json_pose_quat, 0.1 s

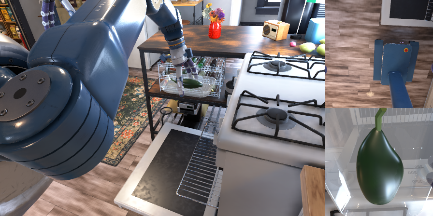R 686 -176 973, 0 -26 -96, 100 -1 0, 125, tips 0 -74 145, 12 67 147, -12 68 147. L 548 225 1206, 0 0 -100, 0 -100 0, 126, tips 0 75 145, 12 -74 147, -12 -74 147. Camera -23 -413 1373, 74 37 -56, 40 -91 -7
{"right": {"position": [0.686, -0.176, 0.973], "rotation": [0.093, 0.703, 0.699, -0.094], "gripper": 0.125, "thumb": [0.000, -0.074, 0.145], "index": [0.012, 0.067, 0.147], "middle": [-0.012, 0.068, 0.147]}, "left": {"position": [0.548, 0.225, 1.206], "rotation": [0.000, -1.000, 0.000, 0.002], "gripper": 0.126, "thumb": [0.000, 0.075, 0.145], "index": [0.012, -0.074, 0.147], "middle": [-0.012, -0.074, 0.147]}}

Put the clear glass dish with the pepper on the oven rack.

{"right": {"position": [0.686, -0.175, 0.968], "gripper": 0.110, "thumb": [0.000, -0.044, 0.151], "index": [0.012, 0.046, 0.151], "middle": [-0.012, 0.044, 0.151]}, "left": {"position": [0.546, 0.225, 1.200], "rotation": [0.000, -1.000, 0.000, 0.001]}}
